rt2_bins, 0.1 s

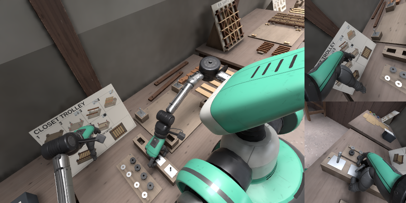R 318 180 58, -21 0 -98, 1 100 0, 27, tips 16 18 107, 17 76 107, 6 43 74, -10 41 66, -21 39 59. L 509 351 219, 0 1 -100, -82 57 0, 96, tips 15 12 123, 21 -106 124, 4 -106 125, -13 -107 122, -28 -104 102. Base. Camera 106 337 758, 54 -41 -73, -69 -72 -10

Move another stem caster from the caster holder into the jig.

0 128 128 128 128 128 128 203 128 129 128 128 127 128 128 128 128 128 128 128 128 128 128 128 128 128 128 128 128 0 128 128 128 128 128 128 128 128 128 128 128 128 128 128 128 128 128 128
